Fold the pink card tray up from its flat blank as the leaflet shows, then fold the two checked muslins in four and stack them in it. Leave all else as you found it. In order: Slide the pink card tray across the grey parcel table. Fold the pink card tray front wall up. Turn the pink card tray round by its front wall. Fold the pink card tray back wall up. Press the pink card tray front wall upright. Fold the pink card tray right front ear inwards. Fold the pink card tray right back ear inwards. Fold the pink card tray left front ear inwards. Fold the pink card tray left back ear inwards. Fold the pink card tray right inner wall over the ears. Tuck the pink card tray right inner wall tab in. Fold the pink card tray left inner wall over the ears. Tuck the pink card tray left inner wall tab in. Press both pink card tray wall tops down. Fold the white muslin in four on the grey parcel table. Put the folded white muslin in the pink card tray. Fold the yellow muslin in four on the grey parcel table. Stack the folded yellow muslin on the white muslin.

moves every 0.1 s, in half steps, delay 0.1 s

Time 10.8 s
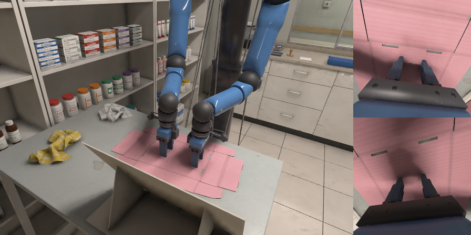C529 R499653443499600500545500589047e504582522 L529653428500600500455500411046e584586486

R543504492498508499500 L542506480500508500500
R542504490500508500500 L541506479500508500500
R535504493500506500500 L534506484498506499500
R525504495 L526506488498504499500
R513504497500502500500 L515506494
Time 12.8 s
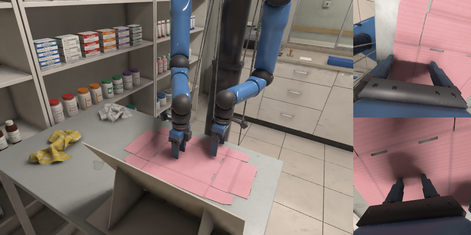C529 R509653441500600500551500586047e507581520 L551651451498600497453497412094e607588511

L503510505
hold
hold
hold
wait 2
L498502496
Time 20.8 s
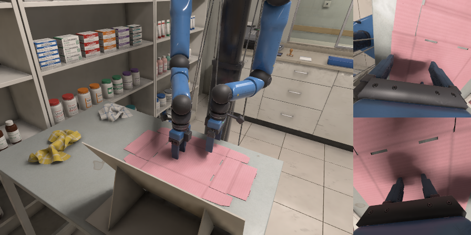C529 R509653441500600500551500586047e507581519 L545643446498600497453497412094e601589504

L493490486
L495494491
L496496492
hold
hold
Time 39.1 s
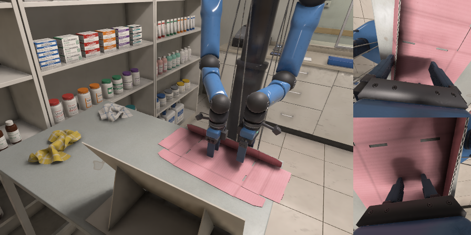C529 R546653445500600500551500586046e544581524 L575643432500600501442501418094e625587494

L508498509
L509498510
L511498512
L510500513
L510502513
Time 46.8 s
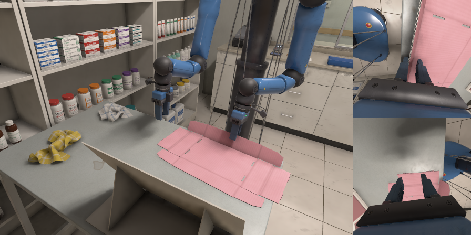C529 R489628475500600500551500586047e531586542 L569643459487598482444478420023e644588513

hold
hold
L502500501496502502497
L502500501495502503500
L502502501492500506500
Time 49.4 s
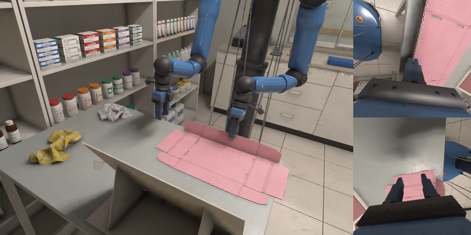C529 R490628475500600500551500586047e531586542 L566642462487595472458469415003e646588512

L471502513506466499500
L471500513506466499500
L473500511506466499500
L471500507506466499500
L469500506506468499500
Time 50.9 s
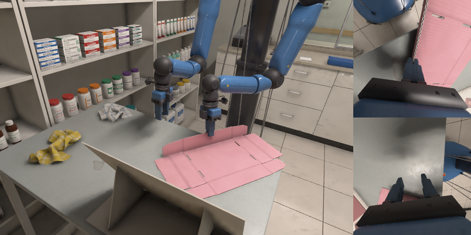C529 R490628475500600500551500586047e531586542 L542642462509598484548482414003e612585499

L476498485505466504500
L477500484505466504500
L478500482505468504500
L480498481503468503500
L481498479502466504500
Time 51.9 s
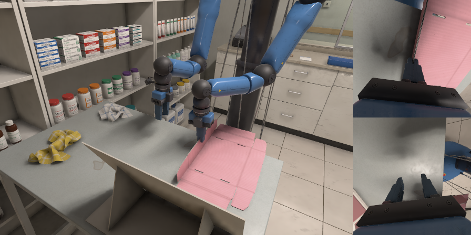C529 R490628475500600500551500586047e531586542 L532642450508600497593491464003e598578488

L490500474502468504500
L490500474501468506500
L493500474501468506500
L497500472501468506500
L499498473501466506500
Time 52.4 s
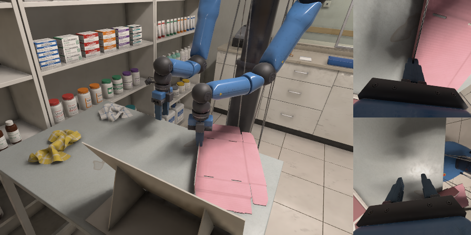C529 R490628475500600500551500586047e531586542 L530642442504600500600496495003e596576484

L499498473500466503500
L499500473500466500500
L502500473500468500500
L505500473499468502500
L506500474499466502500
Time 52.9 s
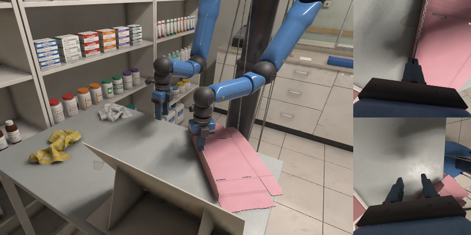C529 R489628475500600500551500586047e531586542 L530642435504600501597496524003e594573479

L507498472500466500500
L509498474500466500500
L510500475500468500500
L513500475500468500500
L515498476499466502500
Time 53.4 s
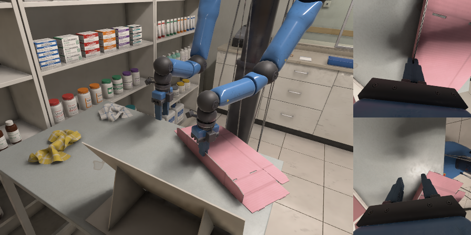C529 R490628475500600500551500586047e531586542 L533642428503600503584496553003e594572475

L515498476499466502500
L516500477500468500500
L518500478500468500500
L521500481499466502500
L521500484497468500500
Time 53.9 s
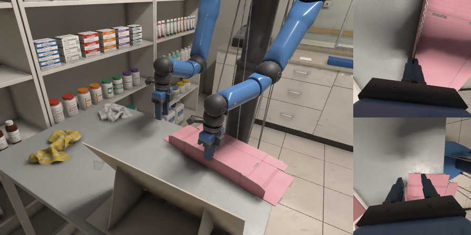C529 R490628475500600500551500586047e531586542 L539642421502600503560496580003e596572472

L517498486498474499500
L510498491500480500500
L507500495
hold
hold
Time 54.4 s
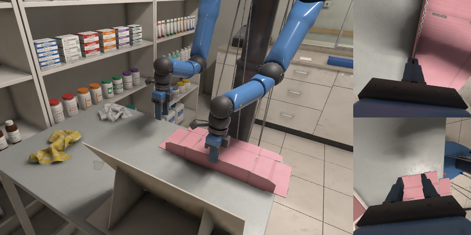C529 R490628475500600500551500586047e531586542 L541642419502600503550496586003e598572472

hold
L498500499500500500518
L497498497500500500534
L497494495
L497488495499500502540
L498480496500500500533
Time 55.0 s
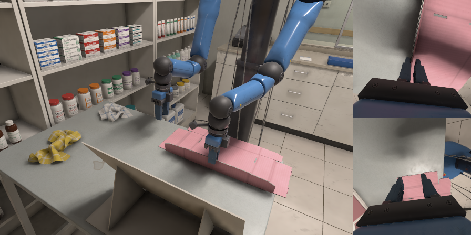C529 R489628475500600500551500586047e531586542 L540640418502600503550496586035e597572471

L500476497500500500528
L498472496
L500474500
L503482503500508500500
L509494508500516500504
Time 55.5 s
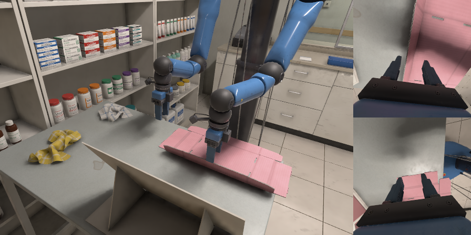C529 R490628475500600500551500586047e531586542 L541634418502600503554497584060e598572471

L514498512500524500500
L518500515500532500500
L522500518500534500500
L522498518500534500505
L520498517500536500500
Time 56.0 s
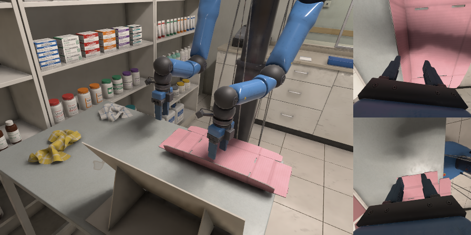C529 R490628475500600500551500586047e531586542 L546634422502600502577497564065e602576476

L521500515499536502500
L521498515499534502500
L522498518500534500505
L520498517502534501500
L520498517502534501500
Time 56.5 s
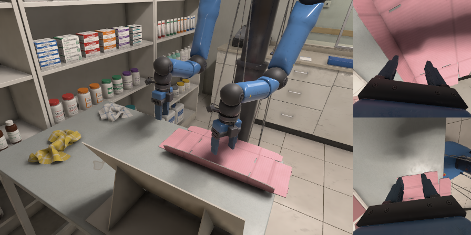C529 R490628475500600500551500586047e531586542 L551634426501600501593498537070e608580481

L520500517500534500500
L520500517500536500505
L520498517500536500500
L521498515500534500500
L520498517500534500500
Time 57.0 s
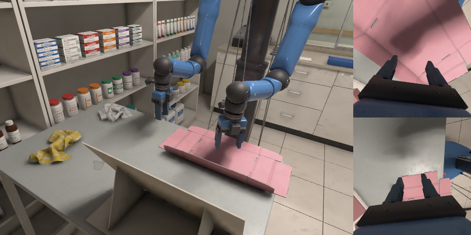C529 R490628475500600500551500586047e531586542 L557633431501600501600499501075e613583486

L522498518500534500505
L520498517499534502500
L520500517499534502500
L520498517500534500500
L521498515500534500505
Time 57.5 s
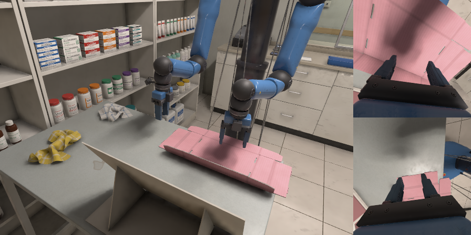C529 R490628475500600500551500586047e531586542 L562633436500600500596500471080e619586491

L521500515500536500500
L520500517500534500500
L517500514498534499500
R504500498 L517502511496534499500
R518500491 L518504510496534499500
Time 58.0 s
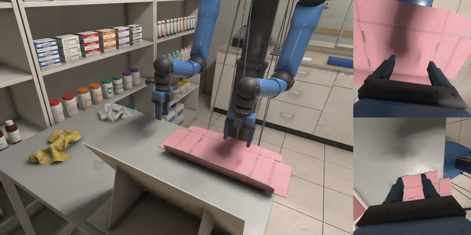C529 R490628475500600500551500586047e531586542 L568633440500600498580499440085e624587496

R534502481500500500495 L518506510496534499503
R553506471 L516504508496534499500
R568508463500500500491 L516504508496534499500
R576506459 L516504508494534498500
R576506459500500500488 L515506510494534498500
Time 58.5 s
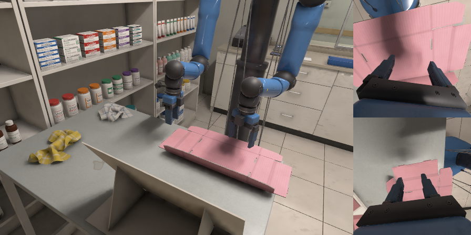C529 R507630465499600500550500586035e534586539 L573635442500600493553494415088e629588501

R574508460 L515504510496534499500
R576506459500500497496 L515504510496534499500
R576506459 L516504508496534499500
R576508459500498500497 L516504508496534499503
R576508459 L515504510496534499500
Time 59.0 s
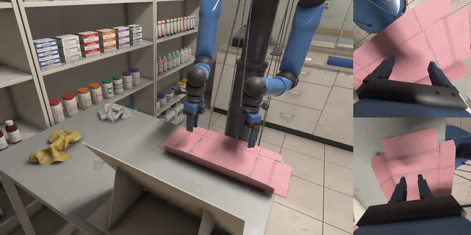C529 R527632455500600501550500587028e539584533 L577636445498599489525490404088e635589506

R573508459498500499497 L515504510494534498500
R565516463 L515504510494534498500
R556530471 L515504510496534499500
R538554479 L515506510496534499500
R522572489 L515504510494534501500
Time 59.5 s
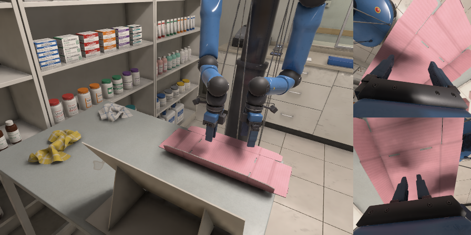C529 R544642446500600500550500587025e543582526 L581638448495599485489484402091e640589512

R509562495 L515504510496534499500
R504544498500500500500 L515504510494534498500
R501530498 L515504510494534498500
R500522500 L517506511496532499503
R500514500 L515504513490528502500
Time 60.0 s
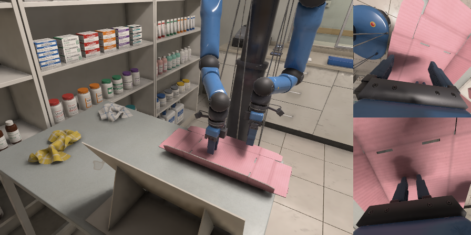C529 R545652445500600501550499587025e543581524 L585639450491598482460480410091e646588518

R500510500 L516506518485522506500
R500508500 L516508524478512511500
R500508503 L517508527473504514500
R500512503 L513510521470500517500
R500516503 L508516512471500520500
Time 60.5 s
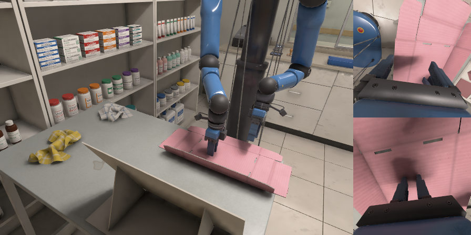C529 R545653445500600500550500587025e543580523 L589641456479590463454457422094e662582530

R500518503 L506520505471500520500
R500520503 L503520500469498518500
L500520497470500517500
L495520493472500518500
L489520485477500515500
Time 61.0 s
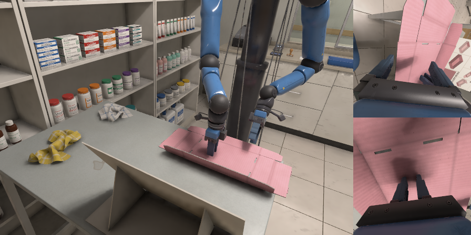C529 R545653445500600500550500587025e543580523 L590647457464569437465428440094e675577531

L487516479484502510500
L490508484491500505500
hold
hold
hold
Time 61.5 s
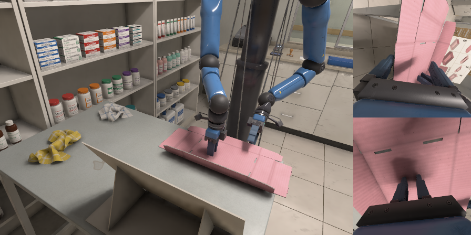C529 R545653445500600500550500587025e543580523 L588649455462564433468423445094e674578529

hold
L499502494
L498502493
hold
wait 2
L501496496
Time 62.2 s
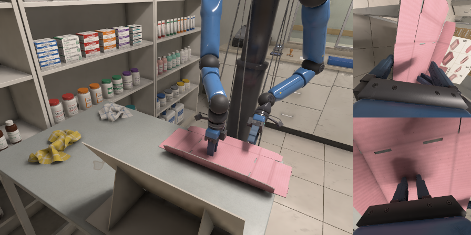C529 R545653445500600500550500587025e543580523 L588649454462564433468423445094e674578529

L502488494
L499480494
L498476493
L495472491
L493472489
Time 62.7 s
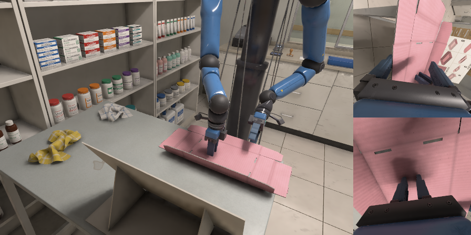C529 R545653445500600500550500586025e543580523 L589644454462564434468423445094e674577531

R500520503 L492472488
L492472485
L490476484504500498500
L488482483509500495500
L488490480515498492500
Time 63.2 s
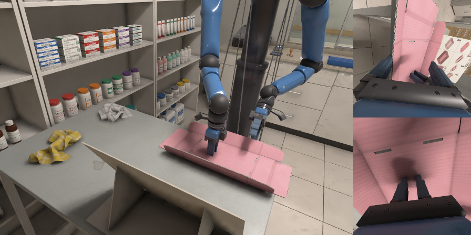C529 R545653445500600500551500586025e543580523 L587638451463566435466425443094e671578533

L488498480523498488500
L485500480526500488500
L485502480524500486500
L485504480526500485500
L487504479527500486500
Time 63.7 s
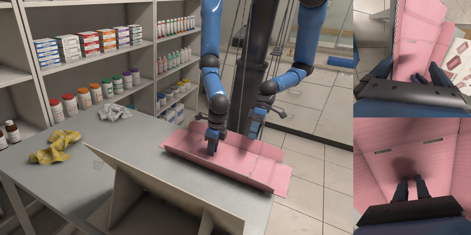C529 R545653445500600500551500586025e543580523 L585637447473583451458444428094e658584528

L487506479527500486500
L488508480526500485500
L488508480524498486500
L490510481524498486500
L488512483526500485500
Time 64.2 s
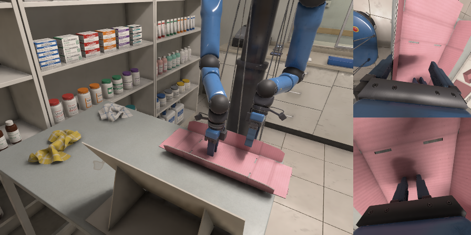C529 R545653445500600500551500586025e543580523 L582639443485595474452470417094e643588516

L488514483526500485500
L490514481526498485500
L490512481523498485500
L488508480516500490500
L488506477509500495500
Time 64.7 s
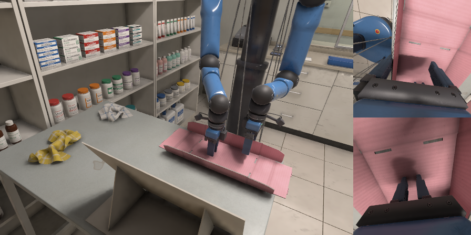C529 R545653445500600500551500586025e543580523 L580642440499600498450497414094e631589501

L486506476
L485508474
L485512474
L488516477
L488518480
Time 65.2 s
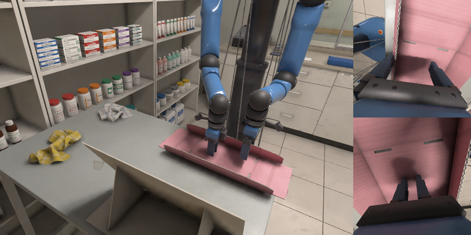C529 R545653445500600500550500586025e543580523 L577643434500600501449501414094e626588495

L490522481
L491526482
L492526485
L495526488
L495528488
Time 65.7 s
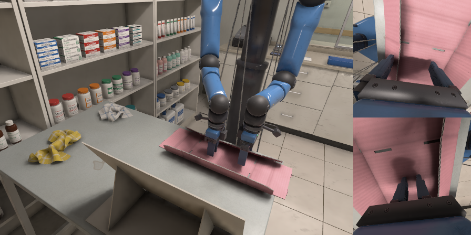C529 R545653445500600499550501586025e543580523 L575646431501600502449502414094e624587492

hold
hold
hold
hold
hold
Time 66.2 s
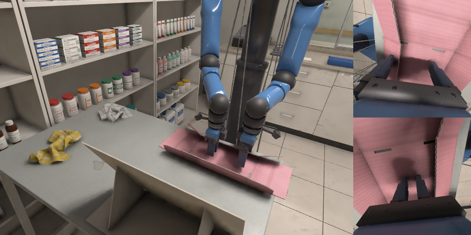C529 R545653445500600499550501586024e543580523 L575647431501600503449503414094e623586491

hold
hold
hold
hold
hold
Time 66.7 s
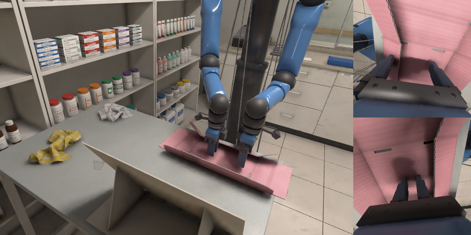C529 R545653445500600500550500586024e543580523 L575647430501600503449503414094e623586491

hold
hold
hold
hold
hold
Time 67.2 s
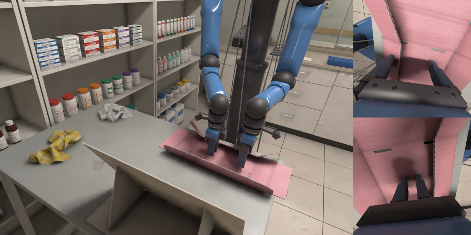C529 R545653445500600500550500586024e543580523 L575648430501600502449502414094e623586491

hold
hold
hold
hold
hold
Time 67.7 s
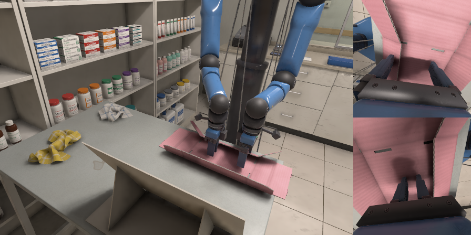C529 R545653445500600500550500586024e543580523 L575648430501600502449502414094e623587491

hold
hold
hold
hold
hold
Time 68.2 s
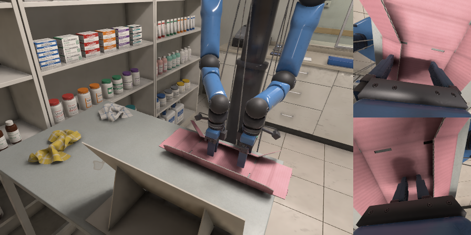C529 R545653445500600500550500586024e543580523 L575648430501600502449502414094e623587491

hold
hold
hold
L501510498
L503504503
